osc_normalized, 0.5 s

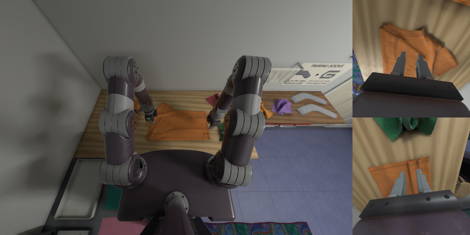R 372 -233 912, 0 -2 -100, -100 0 0, 30. L 409 178 911, 0 -1 -100, 100 1 0, 30. Base. Head 0 60. Camera 9 16 1652, 50 -1 -87, 0 -100 1

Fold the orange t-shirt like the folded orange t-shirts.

[0.467, -0.002, -0.039, 0.005, -0.001, 0.000, 0.36, 0.538, -0.199, -0.039, -0.001, 0.004, -0.001, 0.35, 0.000, 0.000, 0.000, 0.000, 0.000]
